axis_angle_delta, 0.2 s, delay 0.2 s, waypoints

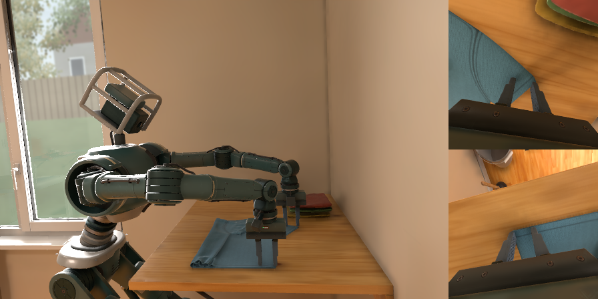R 538 -187 21, 0 -1 -100, -100 0 0, 32. L 622 137 23, 1 1 -100, 100 0 1, 32. Base. Camera 578 -1118 451, -15 98 -11, 99 15 -6

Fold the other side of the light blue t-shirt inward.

right position: -0.1 0.0 -0.4
left position: 0.0 0.1 -0.5; rotation: -0.56 0.83 0.02 0.8
base: 0.0 0.0 0.0
